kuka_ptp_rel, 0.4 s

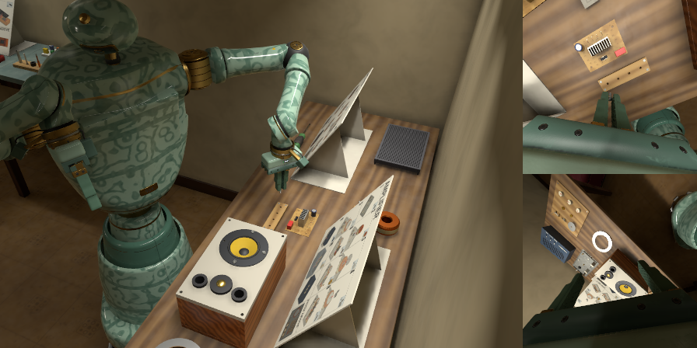R joints 120 60 -72 135 -125 125 134, 399 -225 368, 42 2 -91, -89 19 -41, 96. L joints 108 70 -115 125 -124 87 16, 397 312 105, 2 -1 -100, -25 -97 0, 8. Torso joints 273. Base. Camera 1134 -411 963, -59 52 -62, 66 76 0

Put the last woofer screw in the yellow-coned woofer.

R: PTP_REL {A1 -0.13, A2 -0.02, A3 -0.02, A4 0.14, A5 -0.06, A6 -0.07, A7 0.17}
L: PTP_REL {A1 3.17, A2 -12.16, A3 8.99, A4 -1.32, A5 5.48, A6 9.24, A7 38.86}
L: GRIP(0.3)
SET_torso({t1 0.9})
